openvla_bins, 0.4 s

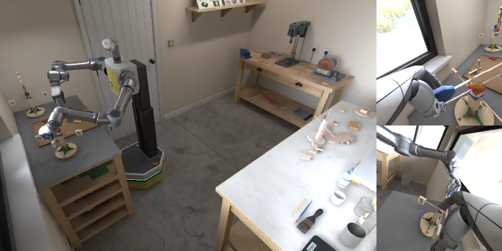R -963 -159 1724, 12 83 55, 23 51 -83, 104, tips 9 -10 133, 25 112 135, 7 113 135, -11 44 71. L -930 75 1519, -8 55 83, 98 -9 16, 22, tips 15 -32 135, 26 -70 135, 7 -69 135, -11 -45 65. Base. Camera 2081, 0 -81 -59

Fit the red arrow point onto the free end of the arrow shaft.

123 129 133 128 129 129 242 129 134 128 128 125 129 128 125 128 128 128 128 129 129 122 128 128 128 64 127 130 127 128 126 128 128 125 128 128 130 131 128 128 128
